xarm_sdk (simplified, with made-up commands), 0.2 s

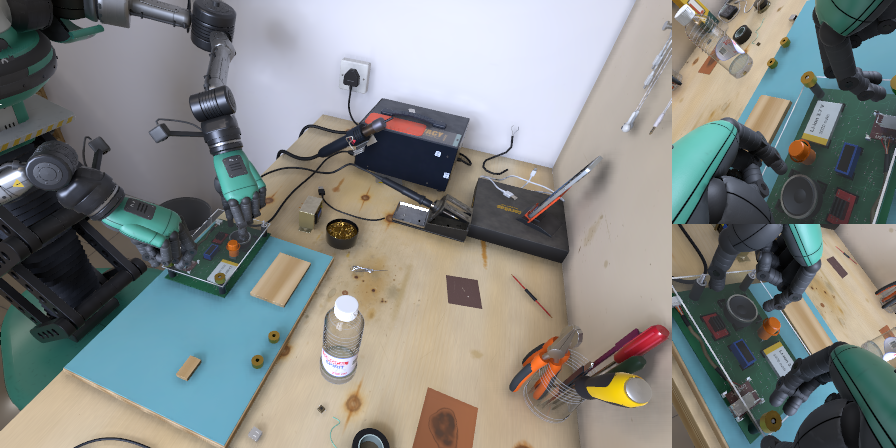R 504 -69 63, 1 -1 -100, 85 53 0, 24, tips 15 27 124, 23 66 125, 7 66 125, -10 40 66, -21 39 59. L 548 65 62, -3 1 -100, -84 54 3, 32, tips 15 -14 125, 15 -80 125, 6 -43 74, -10 -40 66, -22 -39 60. Base. Camera 926 -399 558, -27 72 -64, 91 41 7
right.set_servo_cartesian([504.4, -69.4, 63.5, 179.9, 1.0, 121.7])
right.set_gripper_position(217)
right.move_thumb(15.0, 26.8, 124.4)
right.move_index(23.5, 66.2, 125.4)
right.move_middle(6.5, 66.4, 125.4)
right.move_ring(-9.8, 40.2, 65.8)
right.move_little(-21.0, 38.9, 59.3)
left.set_servo_cartesian([547.7, 65.1, 61.8, 178.3, -0.2, -122.9])
left.set_gripper_position(286)
left.move_thumb(14.9, -14.2, 124.8)
left.move_index(15.2, -79.5, 125.0)
left.move_middle(6.1, -43.4, 74.1)
left.move_ring(-9.8, -40.0, 65.8)
left.move_little(-21.5, -38.9, 59.5)
base.move(0.0, 0.0, 0.0)

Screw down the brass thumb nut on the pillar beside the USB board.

right.set_servo_cartesian([506.2, -68.0, 69.1, 180.2, 0.3, 122.2])
right.set_gripper_position(236)
right.move_thumb(15.0, 25.5, 124.3)
right.move_index(23.3, 66.9, 125.2)
right.move_middle(6.5, 67.6, 125.4)
right.move_ring(-9.8, 39.9, 65.8)
right.move_little(-20.6, 38.9, 59.3)
left.set_servo_cartesian([546.6, 65.8, 52.7, 176.8, -0.3, -122.9])
left.set_gripper_position(303)
left.move_thumb(14.9, -14.0, 124.8)
left.move_index(15.3, -82.0, 126.1)
left.move_middle(6.1, -43.4, 74.2)
left.move_ring(-9.9, -40.0, 65.9)
left.move_little(-21.3, -39.0, 59.5)
